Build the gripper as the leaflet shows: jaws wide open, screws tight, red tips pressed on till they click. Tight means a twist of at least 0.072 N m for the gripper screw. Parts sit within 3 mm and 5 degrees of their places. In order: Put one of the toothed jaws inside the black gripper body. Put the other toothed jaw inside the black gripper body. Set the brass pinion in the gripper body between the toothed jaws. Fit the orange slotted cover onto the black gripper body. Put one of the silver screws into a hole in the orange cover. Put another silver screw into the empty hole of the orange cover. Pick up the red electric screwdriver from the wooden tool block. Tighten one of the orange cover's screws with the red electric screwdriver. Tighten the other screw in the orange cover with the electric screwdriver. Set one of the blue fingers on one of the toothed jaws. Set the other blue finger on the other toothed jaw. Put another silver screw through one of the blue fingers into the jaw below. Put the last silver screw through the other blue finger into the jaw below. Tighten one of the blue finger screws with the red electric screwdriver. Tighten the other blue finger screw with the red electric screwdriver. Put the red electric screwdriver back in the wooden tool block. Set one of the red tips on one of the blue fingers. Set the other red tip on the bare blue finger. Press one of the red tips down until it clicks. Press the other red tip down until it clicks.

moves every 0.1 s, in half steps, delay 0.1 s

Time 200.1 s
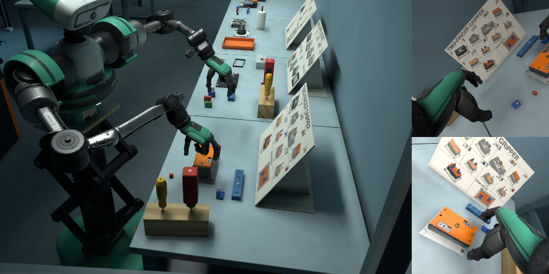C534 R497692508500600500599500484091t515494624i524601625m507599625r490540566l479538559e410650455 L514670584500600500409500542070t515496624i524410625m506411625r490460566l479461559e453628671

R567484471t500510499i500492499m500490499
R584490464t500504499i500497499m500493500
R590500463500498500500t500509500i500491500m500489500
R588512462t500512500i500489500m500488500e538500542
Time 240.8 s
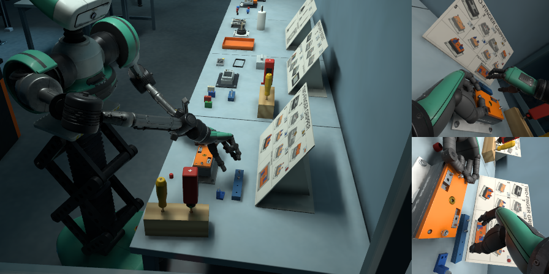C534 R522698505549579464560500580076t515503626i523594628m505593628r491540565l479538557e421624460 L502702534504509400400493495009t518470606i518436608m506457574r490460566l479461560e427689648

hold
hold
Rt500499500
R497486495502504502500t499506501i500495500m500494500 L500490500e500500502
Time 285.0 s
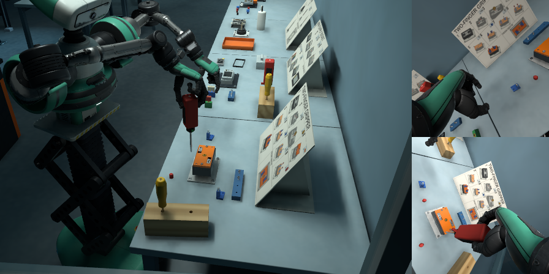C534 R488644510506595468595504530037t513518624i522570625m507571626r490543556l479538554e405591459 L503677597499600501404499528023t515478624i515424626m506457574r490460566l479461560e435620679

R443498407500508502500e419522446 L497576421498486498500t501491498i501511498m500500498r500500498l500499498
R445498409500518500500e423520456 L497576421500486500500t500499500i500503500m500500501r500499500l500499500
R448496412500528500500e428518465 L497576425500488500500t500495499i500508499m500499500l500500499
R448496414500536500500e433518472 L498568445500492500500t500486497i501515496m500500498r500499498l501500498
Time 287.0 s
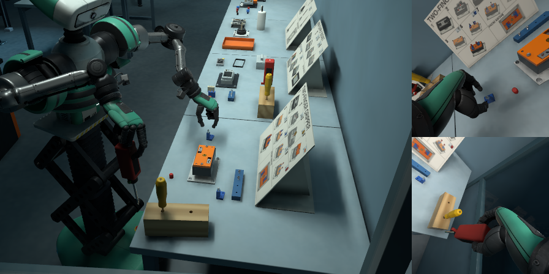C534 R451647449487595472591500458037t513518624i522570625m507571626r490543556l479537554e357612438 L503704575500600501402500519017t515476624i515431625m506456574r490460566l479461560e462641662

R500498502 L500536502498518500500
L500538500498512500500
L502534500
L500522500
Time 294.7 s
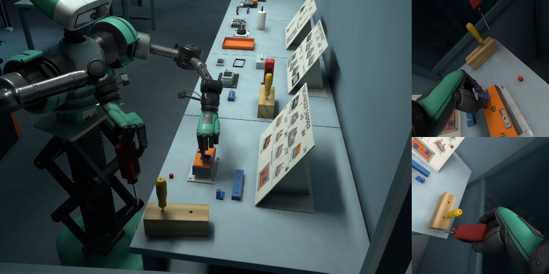C534 R451647449487595472591500458037t513518624i522570625m507571626r490543556l479537554e357612438 L499693516501600497511503599001t515467624i517445626m507456568r490460561l480462555e482649622

L500500500498496502500
L500504498495492503500
L500506498
L500504500
L500504500500498500500
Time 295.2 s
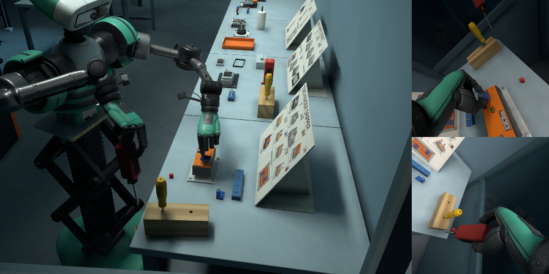C534 R451647449487595472591500458037t513518624i522570625m507571626r490543556l479537554e357612438 L499694516500600495507505600001t515467624i517445626m507456568r490460561l480462555e482650622

L500504500
L500504500
hold
L500502502
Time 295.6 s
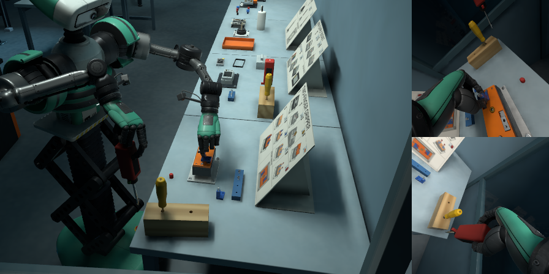C534 R451647449487595472591500458037t513518624i522570625m507571626r490543556l479537554e357612438 L500695515500600495507505600001t515467624i517445626m507456568r490460561l480462555e482650622

hold
hold
hold
L498500500
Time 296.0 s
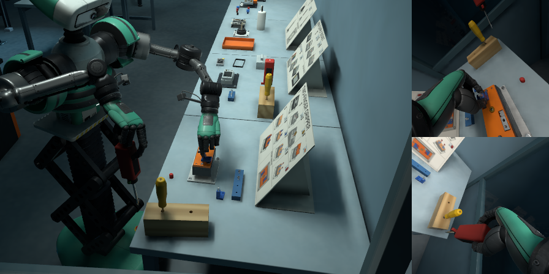C534 R451647449487595472591500458037t513518624i522570625m507571626r490543556l479537554e357612438 L500695516500600495507505600001t515467624i517445626m507456568r490460561l480462555e482650622

L498498500
hold
hold
L500498500
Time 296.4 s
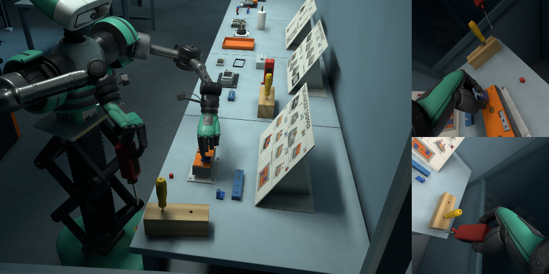C534 R451647449487595472591500458037t513518624i522570625m507571626r490543556l479537554e357612438 L499695515500600495507505600001t515467624i517445626m507456568r490460561l480462555e482650622

L502498500
hold
L500498502
L497500504
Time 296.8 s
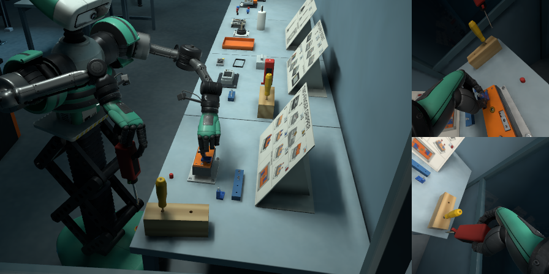C534 R451647449487595472591500458037t513518624i522570625m507571626r490543556l479537554e357612438 L500695515500600495507505600001t515467624i517445626m507456568r490460561l480462555e482650622

L497500504
L496500501
hold
L496498499
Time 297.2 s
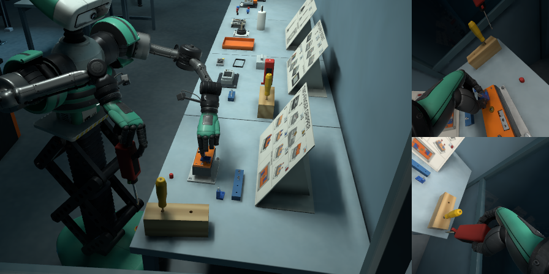C534 R451647449487595472591500458037t513518624i522570625m507571626r490543556l479537554e357612438 L499695516500600495507505600001t515467624i517445626m507456568r490460561l480462555e482650623

L496498497
L498498498
hold
L504500501
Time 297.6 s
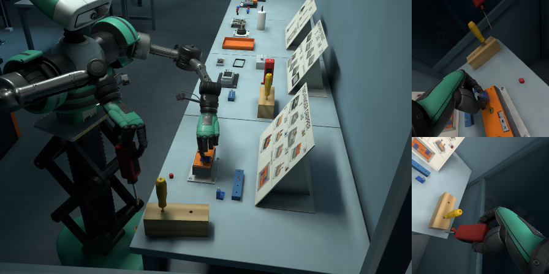C534 R451647449487595472591500458037t513518624i522570625m507571626r490543556l479537554e357612438 L499695515500600496507504600001t515467624i517445626m507456568r490460561l480462555e482650622

hold
L504502501
hold
hold
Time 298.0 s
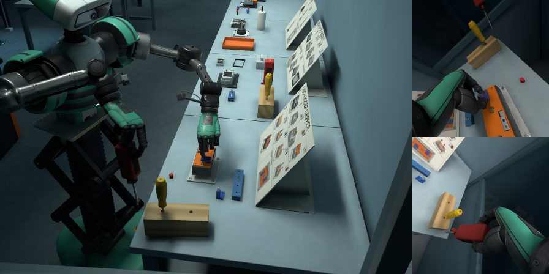C534 R451647449487595472591500458037t513518624i522570625m507571626r490543556l479537554e357612438 L500695515500600496507504600001t515467624i517445626m507456568r490460561l480462555e482650622

hold
hold
L500504500
L500506500
hold
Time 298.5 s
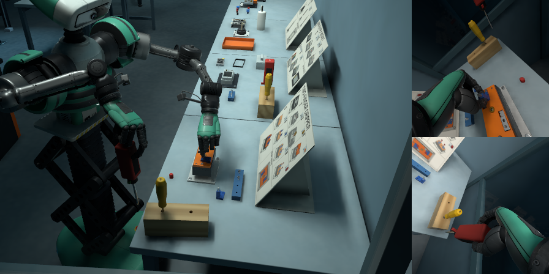C534 R451647449487595472591500458037t513518624i522570625m507571626r490543556l479537554e357612438 L500696515500600495507505600001t515467624i517445626m507456568r490460561l480462555e482650622

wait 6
Lt501494498i501506498l499500500
Lt501500500i500501500l500500501
Lt500501500i500499500l501500500
Lt500502500i500498500l501500500
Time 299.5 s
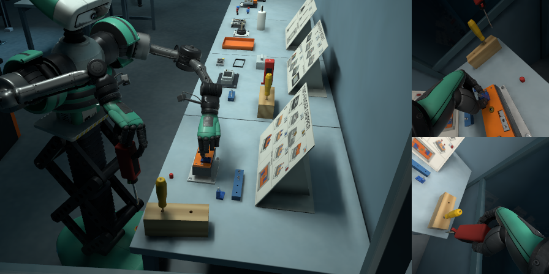C534 R451647449487595472591500458037t513518624i522570625m507571626r490543556l479537554e357612438 L500696515500600495507505600003t516468624i517444626m507456568r490460561l479462555e482651622

Lt500502500i500498500
Lt500503500i500497500
Lt500507500i499490499m500500502r500500502l500500501
Lt499505500i498490499m500500504r500499503l500500502
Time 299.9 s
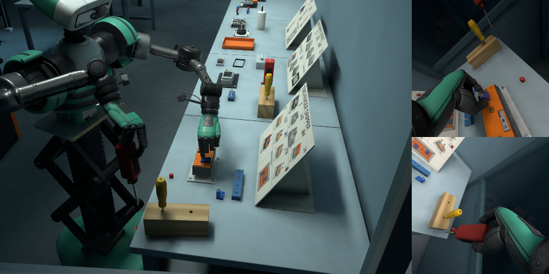C534 R451647449487595472591500458037t513518624i522570625m507571626r490543556l479537554e357612438 L500696515500600495507505600007t516471625i517441626m507456568r490460561l479462555e482651622

Lt499502500m500500505r500499504
Li499497500m500501503l500500502
Lt500499500m500500502r500500502
Lr500500502l500500501
Lm500500501l500499501
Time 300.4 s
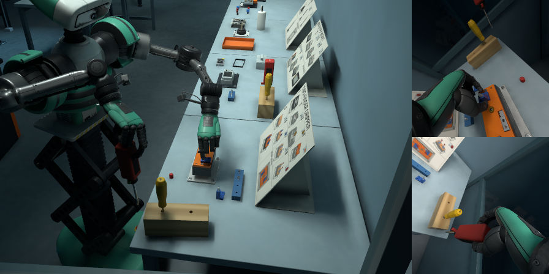C534 R451647449487595472591500458037t513518624i522570625m507571626r490543556l479537554e357612438 L500696515500600495507505600015t515474625i515432625m507456573r490460566l479462558e482651622

hold
Ll500499501
L498492502t500502500i499499500
L498476502l500500501
L500454500
L500434500500502500500i500499500
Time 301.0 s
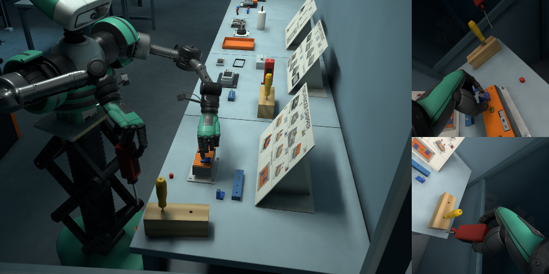C534 R451647449487595472591500458037t513518624i522570625m507571626r490543556l479537554e357612438 L499694515500600495507505600016t515475625i515432625m507457574r490460566l478461559e482650622

L503426490502502500500
L510430473502504500500e513464464
L520448446502504500500
L534472420502504498500
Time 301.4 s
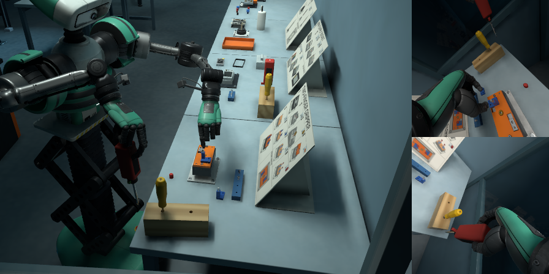C534 R450647449487595472591500458037t513518624i522570625m507571626r490543556l479537554e357612438 L501681513499600496508504600017t515476625i515431625m507457574r490460566l478461560e484645619

L540494403
L543502397502502498500
L537518410502504498500
L526542435502504498500
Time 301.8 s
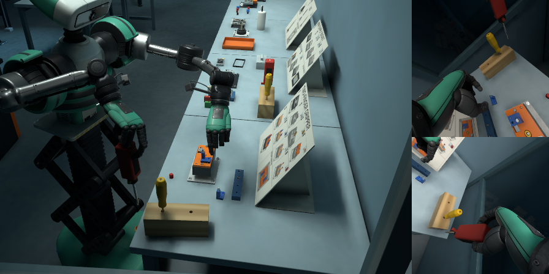C534 R451647449487595472591500458037t513518624i522570625m507571626r490543556l479537554e357611438 L508678495499600498510502599017t515476625i515431626m507457574r490460566l478461560e484641597

L515572464
L508596485500502498500
L504600499500502498500
L502584500500502498500
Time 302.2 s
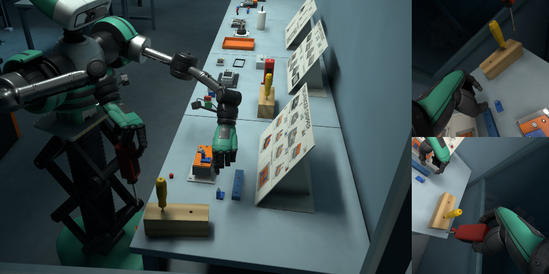C534 R450647448487595472591500458037t513518624i522570625m507571626r490543556l479537554e357611438 L512690486499600500513500599017t515476625i515431626m507457574r490460566l478461560e479644583

L500554500
L498524500
hold
hold
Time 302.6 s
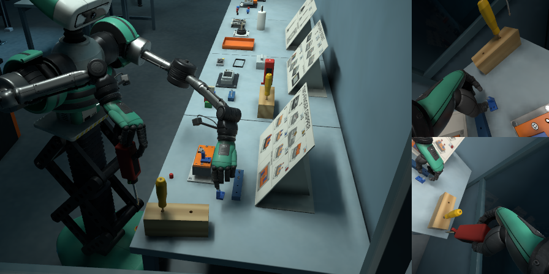C534 R451647449487595472591500458037t513518624i522570625m507571626r490543556l479537554e357612438 L512703486500600500514500599017t515476625i515431626m507457574r490460566l478461560e477649581

hold
hold
hold
hold
L502518500500510500500
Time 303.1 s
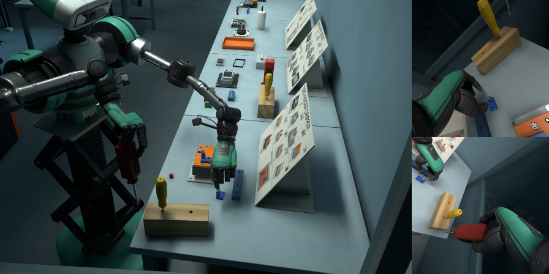C534 R451647449487595472591500458037t513518624i522570625m507571626r490543556l479537554e357612438 L512703486500600500514500599017t515476625i515431626m507457574r490460566l478461560e477650582

L504536501500518500500
L502548500500514500500
L502544500500506500500
L500534500
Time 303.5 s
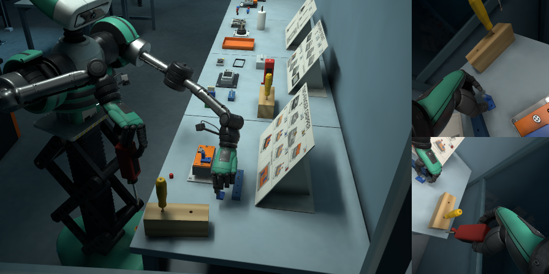C534 R451647449487595472591500458037t513518624i522570625m507571626r490543556l479537554e357612438 L513710486500600500522500597017t515476625i515431626m507457574r490460566l478461560e475651577

L500518500
hold
L500502502
hold
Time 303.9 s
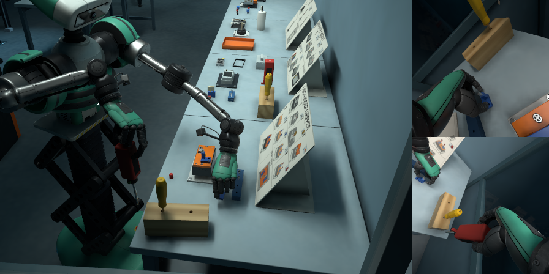C534 R451647449487595472591500458037t513518624i522570625m507571626r490543556l479537554e357612438 L513714486500600500523500597017t515476625i515431626m507457574r490460566l478461560e473652575

hold
hold
L500498500498504500500t500494500i500505500
L498498502498506500500
Li500506500
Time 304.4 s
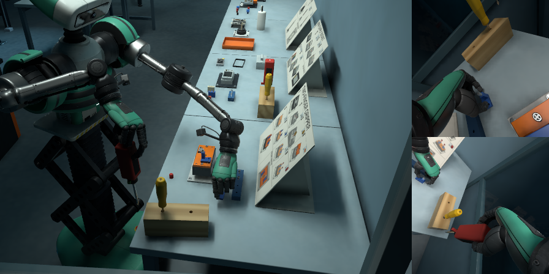C534 R451647449487595472591500458037t513518624i522570625m507571626r490543556l479537554e357612438 L513714486500600500524500597013t515473625i515433626m507457574r490460566l478461560e473652575

Lt500495500i500506500
Lt500496500i500506500
L500500500t500495500i501506500
Lt500495500i501506500
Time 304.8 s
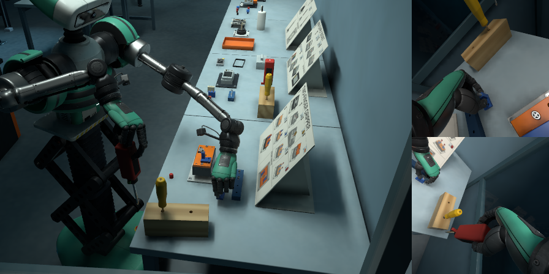C534 R451647449487595472591500458037t513518624i522570625m507571626r490543556l479537554e357612438 L513714486500600500525500597004t515467625i515440626m507457574r490460566l478461560e473652575

Lt500495500i501506500
Lt500497499i500504499
Lt501492497i501508497m500500498r500500498l501500499
Lt501488495i502512495m500500497r500500497l501500497
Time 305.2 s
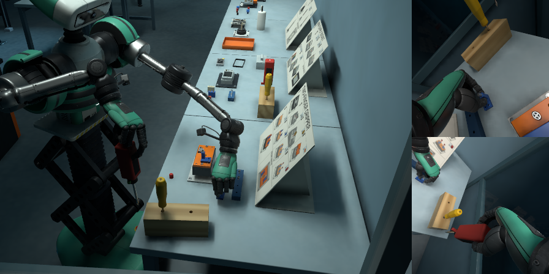C534 R451647449487595472591500458037t513518624i522570625m507571626r490543556l479537554e357612438 L513714486500600500525500597001t515466625i516442626m507457574r490460566l478461560e473652574

Lm500500497
Lt501487496i502512496m500500497r500500497l501500497
Lm500500497r500500497l501499497
Lm500500497
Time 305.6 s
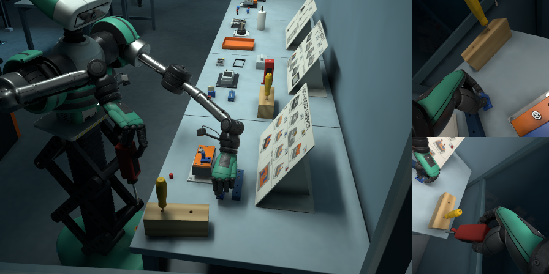C534 R451647449487595472591500458037t513518624i522570625m507571626r490543556l479537554e357612438 L513714486500600500525500597000t515465624i516443626m507457570r490460563l479461556e473652574

Lm500500497r500500497l500500498
Lm500500497l501501500
Ll501501500
Ll501501500
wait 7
L498482502
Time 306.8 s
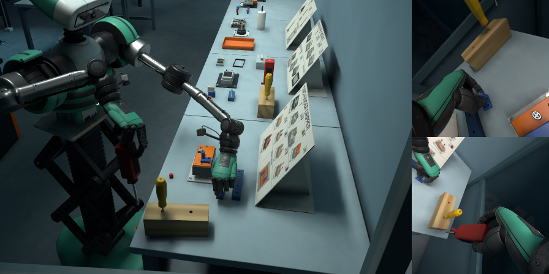C534 R451647449487595472591500458037t513518624i522570625m507571626r490543556l479537554e357612438 L513714486500600500525500597000t515465624i516443626m507456566r491460559l480462554e473652574

L500462502e516484516
L499442506500492500500
L498434512500482500500
L495428520500470500500
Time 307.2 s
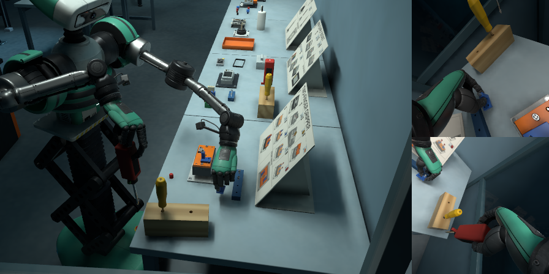C534 R451647448487595472591500458037t513518624i522570625m507571626r490543556l479537554e357612438 L513706486500600500522500598000t515465624i516443626m507456566r491460559l480462554e476650578

L494426525500464500500
L492426527500460502500
L490426527500458502500
L490428525500458502500e519460547
